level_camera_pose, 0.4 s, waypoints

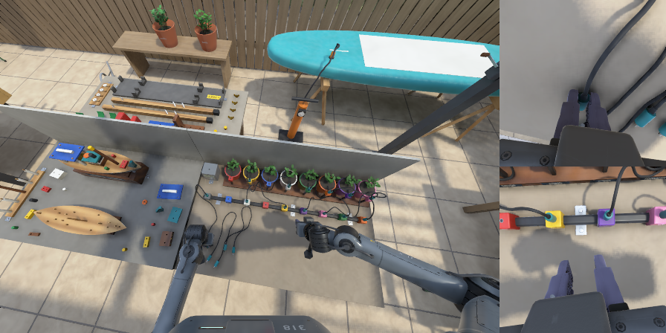R 240 812 78, 0 94 34, 100 0 0, 30. L -216 933 -13, 0 98 -19, 100 0 1, 13. Base. Head 0 66. Camera 955, 0 91 41, 100 0 0
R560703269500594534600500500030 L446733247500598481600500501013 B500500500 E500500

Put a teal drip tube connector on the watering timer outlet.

L445711278499597524600501503000
